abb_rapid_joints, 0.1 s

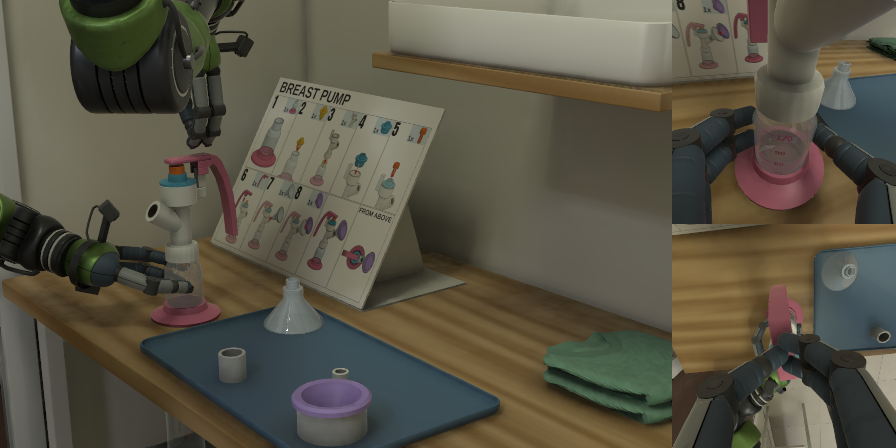R joints -30 29 80 27 -79 138, 580 124 1048, 0 -1 -100, -28 -96 1, 0, tips 0 -5 145, 12 4 147, -12 4 146. L joints 17 6 51 76 -87 -21, 542 137 853, 76 -57 -31, -60 -80 -1, 44, tips 0 30 144, 12 -30 146, -12 -30 146. Torso joints 763. Base. Camera -460 -938 1334, 75 60 -27, 62 -79 -2
T_ROB_R: MoveAbsJ [-30.0,29.3,79.5,26.6,-79.1,138.4], vmax, fine, tool0;
T_ROB_R: g_MoveTo 0.0;
T_ROB_R: Set_thumb [0.0,-4.9,144.8];
T_ROB_R: Set_index [11.5,3.5,146.5];
T_ROB_R: Set_middle [-11.5,4.5,146.1];
T_ROB_L: MoveAbsJ [16.7,6.3,51.4,75.7,-86.8,-21.3], vmax, fine, tool0;
T_ROB_L: g_MoveTo 43.6;
T_ROB_L: Set_thumb [0.0,30.5,144.4];
T_ROB_L: Set_index [11.5,-30.5,145.9];
T_ROB_L: Set_middle [-11.5,-29.9,146.0];
Set_torso [763.5];
Set_base [0.0,0.0,0.0];

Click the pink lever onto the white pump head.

T_ROB_R: MoveAbsJ [-30.0,29.4,79.4,26.8,-78.9,138.3], vmax, fine, tool0;
T_ROB_R: Set_thumb [0.0,-4.0,144.6];
T_ROB_R: Set_index [11.5,1.4,145.8];
T_ROB_R: Set_middle [-11.5,3.7,145.3];
T_ROB_L: MoveAbsJ [16.6,6.5,50.6,75.6,-86.5,-21.4], vmax, fine, tool0;
T_ROB_L: g_MoveTo 28.8;
T_ROB_L: Set_thumb [0.0,-3.3,132.0];
T_ROB_L: Set_index [11.5,-0.1,135.2];
T_ROB_L: Set_middle [-11.5,1.3,134.4];
